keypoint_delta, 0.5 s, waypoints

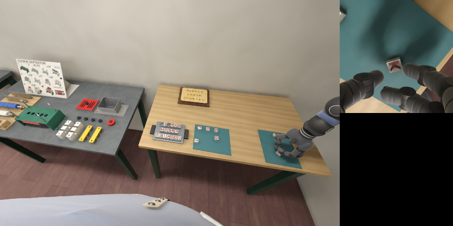R 635 740 334, 1 100 -1, 34 -1 -94, 12, tips 0 -30 177, 15 19 178, -15 -11 160. Base. Camera 796, 0 77 64, 100 1 0

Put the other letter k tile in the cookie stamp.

R503530498501499496498499505t500500500i500499500m500500500 B500500500
